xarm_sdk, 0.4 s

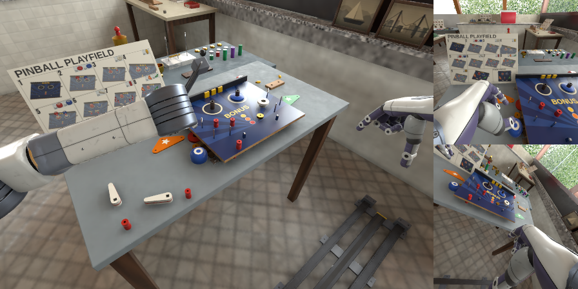R 383 -445 1007, 0 0 -100, 99 10 0, 72, tips 15 -12 123, 15 106 123, 6 43 75, -10 40 66, -21 39 59. L 591 -41 977, 37 -45 -81, -77 -63 0, 15, tips 15 -26 124, 15 -68 126, 6 -44 74, -10 -40 66, -21 -39 60. Base. Head -13 44. Camera 130 -18 1331, 70 -16 -70, -22 -98 0
right.set_servo_cartesian([382.5, -445.2, 1007.4, 179.9, -0.2, 95.8])
right.set_gripper_position(638)
right.move_thumb(14.8, -12.4, 122.7)
right.move_index(14.9, 106.0, 123.3)
right.move_middle(5.9, 43.3, 74.5)
right.move_ring(-9.8, 40.2, 66.3)
right.move_little(-21.1, 39.3, 59.5)
left.set_servo_cartesian([591.5, -40.6, 976.7, 179.9, -35.8, -50.6])
left.set_gripper_position(136)
left.move_thumb(15.5, -25.7, 124.5)
left.move_index(15.4, -68.3, 125.6)
left.move_middle(6.5, -43.8, 74.0)
left.move_ring(-9.8, -40.3, 65.7)
left.move_little(-21.0, -38.6, 59.9)
base.move(0.0, 0.0, 0.0)
head.move(-12.7, 44.0)

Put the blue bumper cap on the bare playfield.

right.set_servo_cartesian([382.5, -445.3, 1007.3, 179.9, -0.2, 95.8])
right.set_gripper_position(636)
right.move_thumb(14.6, -12.7, 123.4)
right.move_index(15.1, 106.5, 123.4)
right.move_middle(5.9, 43.3, 74.4)
right.move_ring(-9.7, 40.4, 66.1)
right.move_little(-20.5, 39.2, 59.6)
left.set_servo_cartesian([591.5, -40.5, 964.4, 180.0, -35.9, -50.5])
left.set_gripper_position(225)
left.move_thumb(15.5, -14.7, 124.5)
left.move_index(15.4, -78.3, 125.6)
left.move_middle(6.4, -43.9, 74.2)
left.move_ring(-9.9, -40.4, 65.0)
left.move_little(-20.7, -38.6, 60.0)
